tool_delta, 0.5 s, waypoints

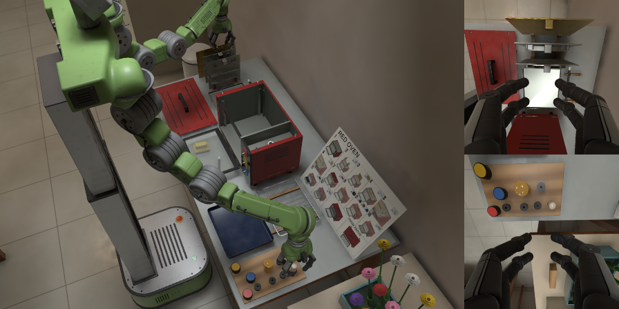R 152 1267 566, 3 99 -10, 92 1 38, 30, tips 18 -23 147, 18 23 147, -18 23 146, -18 -23 147. L -100 1157 1640, -3 100 6, 93 1 38, 41, tips 18 29 147, 18 -29 147, -18 -28 146, -18 29 146. Base. Camera 1442, -3 77 64, 100 5 0

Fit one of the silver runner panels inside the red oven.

R498493498499500500501t500500499i500500500m500499500r500500500 L499493496499500500499t500500500i500500500m500500500r500500499 B519505500
